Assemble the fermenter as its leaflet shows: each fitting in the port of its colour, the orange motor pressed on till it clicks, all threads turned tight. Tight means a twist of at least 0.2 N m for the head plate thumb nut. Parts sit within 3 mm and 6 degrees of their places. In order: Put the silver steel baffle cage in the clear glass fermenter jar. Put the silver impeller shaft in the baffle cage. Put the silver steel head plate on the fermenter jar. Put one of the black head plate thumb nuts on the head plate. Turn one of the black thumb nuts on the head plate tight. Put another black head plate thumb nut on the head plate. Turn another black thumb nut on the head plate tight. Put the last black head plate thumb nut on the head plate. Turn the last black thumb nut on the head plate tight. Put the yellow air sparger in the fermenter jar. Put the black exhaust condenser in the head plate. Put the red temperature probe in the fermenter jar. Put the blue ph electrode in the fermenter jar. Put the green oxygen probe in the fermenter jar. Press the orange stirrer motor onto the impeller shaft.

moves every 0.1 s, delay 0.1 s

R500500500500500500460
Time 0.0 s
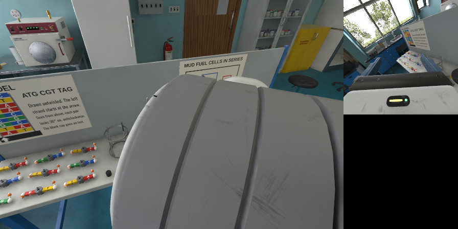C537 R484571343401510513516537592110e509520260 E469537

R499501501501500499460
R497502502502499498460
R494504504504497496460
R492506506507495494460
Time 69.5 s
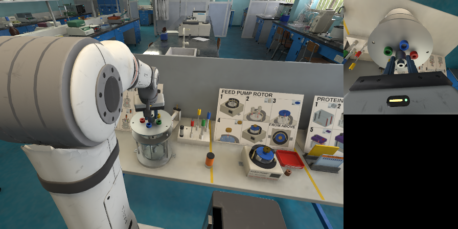C537 R479612386496595530401501484030e475520282 E420537

R500501499
R500501499
R501501499
R501502499
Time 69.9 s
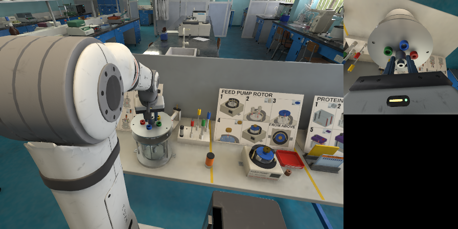C537 R479614386496595530401501484030e475520283 E420537

R500502499
R500501498
R500501499
R500501499
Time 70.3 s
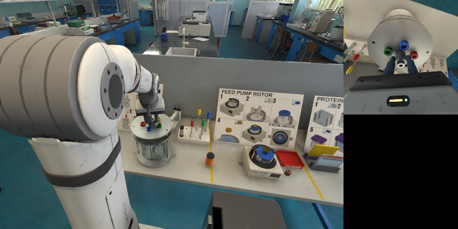C537 R479617386496595530401501484030e475520284 E420537

R500501499
R500501499
R501501499
R501502499
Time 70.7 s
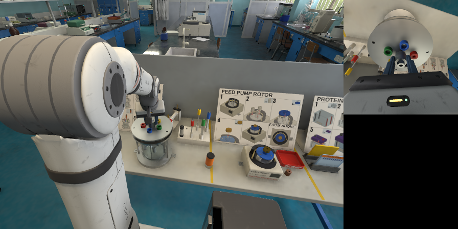C537 R479619386496595530401501484030e475520286 E420537

R500502499501500500500
R500501499
R500500499
R501499499
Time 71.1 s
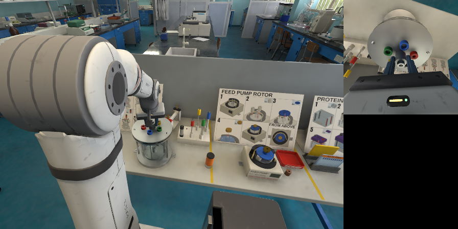C537 R479622386496595530401501484030e475521287 E420537

R500499499
hold
R500497499
hold
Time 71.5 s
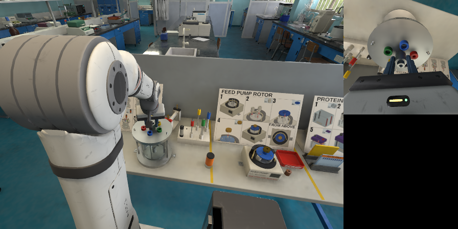C537 R479622386496595530401501484030e475521287 E420537

hold
R500496499
hold
hold
hold
R500500500500500500510
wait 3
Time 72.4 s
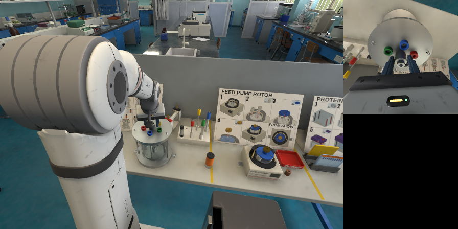C537 R479622386496595530401501484040e475521287 E420537

R500499499
R500493499
R500485500
R501475500
